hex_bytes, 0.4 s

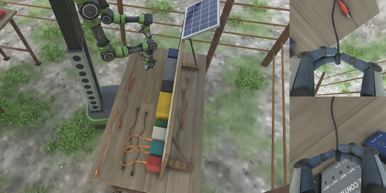R 57 1310 1185, 19 96 19, 61 -27 75, 6, tips 0 -13 127, 12 9 130, -12 11 131. L 33 1307 1547, 17 98 -10, -56 18 81, 6, tips 0 13 127, 12 -9 130, -12 -11 130. Base. Camera 2248, 0 83 56, 100 0 0

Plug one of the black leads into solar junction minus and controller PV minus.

71691285D9108D749FFFF8008008008008008008008008007E977A8257D28CFB0BFFF800800800800800800800800800800800800
